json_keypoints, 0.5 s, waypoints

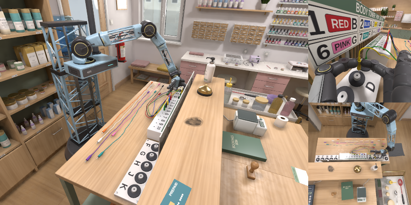R 722 375 86, 67 -73 -14, -74 -67 1, 5, tips 0 -16 158, 30 115 165, 0 12 160, -30 113 166. Camera 1168 -727 682, -46 72 -52, 83 56 4
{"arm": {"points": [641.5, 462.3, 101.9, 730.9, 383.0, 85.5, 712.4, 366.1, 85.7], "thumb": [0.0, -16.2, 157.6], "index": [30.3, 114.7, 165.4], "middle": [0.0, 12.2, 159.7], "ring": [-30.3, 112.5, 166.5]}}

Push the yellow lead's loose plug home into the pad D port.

{"arm": {"points": [644.5, 462.8, 92.1, 732.8, 382.6, 75.6, 718.2, 369.0, 75.8], "thumb": [0.0, -13.6, 156.4], "index": [30.3, 118.0, 162.7], "middle": [0.0, 7.6, 157.6], "ring": [-30.3, 115.5, 164.5]}}
